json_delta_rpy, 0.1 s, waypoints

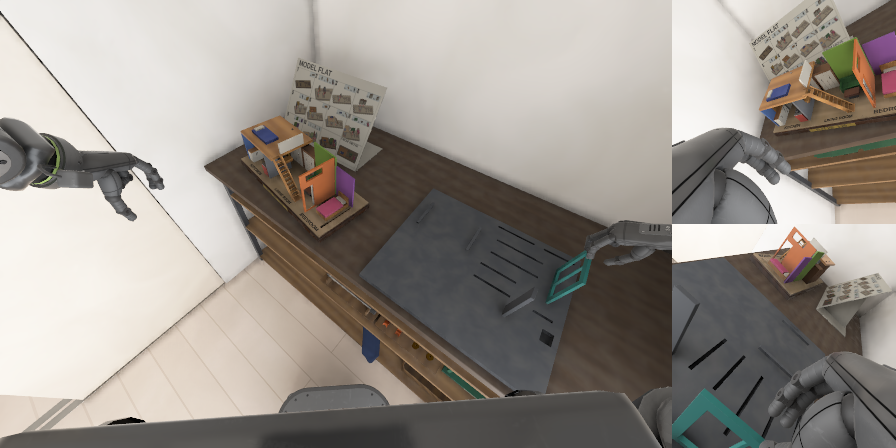R 368 -599 167, 0 0 -100, 69 72 0, 18, tips 13 24 104, 20 55 105, 5 55 105, -8 34 55, -18 33 50. L 442 310 329, 0 0 -100, -99 17 0, 60, tips 13 -3 105, 20 -75 105, 5 -75 105, -8 -33 56, -18 -33 50. Base. Camera 127 -5 639, 61 -3 -79, -6 -100 0

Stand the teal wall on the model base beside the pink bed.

{"right": {"position": {"x": 1.0, "y": 1.8, "z": 0.1}, "thumb": {"thumb_x": 0.0, "thumb_y": 0.7, "thumb_z": 0.0}, "index": {"index_x": -0.9, "index_y": -0.6, "index_z": 0.0}, "middle": {"middle_x": 0.0, "middle_y": -0.9, "middle_z": 0.0}, "ring": {"ring_x": 0.0, "ring_y": 0.0, "ring_z": -0.6}, "little": {"little_x": 0.7, "little_y": 0.1, "little_z": -1.1}}, "left": {"position": {"x": -0.1, "y": 0.3, "z": 0.0}, "thumb": {"thumb_x": 0.2, "thumb_y": -0.4, "thumb_z": 0.0}, "index": {"index_x": 0.2, "index_y": 0.4, "index_z": -0.1}, "middle": {"middle_x": 0.0, "middle_y": 0.7, "middle_z": 0.3}, "ring": {"ring_x": 0.0, "ring_y": 0.0, "ring_z": 0.5}, "little": {"little_x": 0.3, "little_y": 0.3, "little_z": 0.6}}, "base": {"forward": -0.1, "left": -0.7, "turn_left": 0.1}}
